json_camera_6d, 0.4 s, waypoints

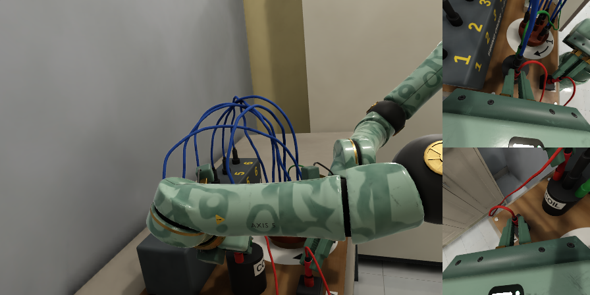R 158 201 596, -45 86 -24, -65 -13 75, 10. L 25 172 601, 36 44 82, 92 0 -40, 10. Base. Camera 1266, -14 -95 -29
{"right": {"position": [0.158, 0.201, 0.596], "rotation": [-0.615, -0.488, -0.619, -0.650, -0.131, 0.749], "gripper": 0.010}, "left": {"position": [0.025, 0.172, 0.601], "rotation": [0.172, -0.897, 0.406, 0.918, -0.003, -0.396], "gripper": 0.010}, "base": [0.000, 0.000, 0.000]}

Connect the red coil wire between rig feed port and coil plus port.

{"right": {"position": [0.161, 0.218, 0.601], "rotation": [-0.629, -0.467, -0.622, -0.650, -0.125, 0.750], "gripper": 0.000}, "left": {"position": [0.027, 0.186, 0.606], "rotation": [0.169, -0.894, 0.415, 0.916, -0.013, -0.401], "gripper": 0.000}, "base": [0.000, 0.000, 0.000]}
